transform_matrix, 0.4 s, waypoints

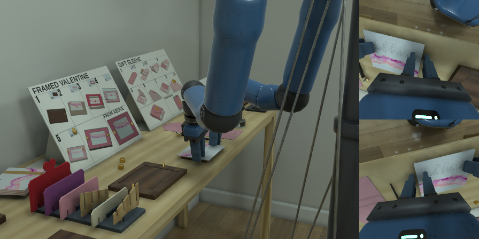R 465 -289 825, -4 19 -98, -20 96 19, 22. L 435 -146 824, 4 -19 -98, -20 96 -19, 23. Base. Camera -393 1052 1371, 58 -77 -28, -80 -60 0
right matrix: -0.979 -0.200 -0.037 0.465 -0.203 0.961 0.185 -0.289 -0.002 0.189 -0.982 0.825; gripper: 0.022
left matrix: -0.979 -0.199 0.037 0.435 -0.203 0.961 -0.187 -0.146 0.001 -0.190 -0.982 0.824; gripper: 0.023
base: 0.000 0.000 0.000

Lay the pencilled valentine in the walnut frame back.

right matrix: -0.980 -0.196 -0.035 0.463 -0.200 0.962 0.185 -0.283 -0.002 0.188 -0.982 0.825
left matrix: -0.980 -0.196 0.036 0.435 -0.199 0.961 -0.191 -0.154 0.003 -0.194 -0.981 0.824
base: 0.000 0.000 0.001
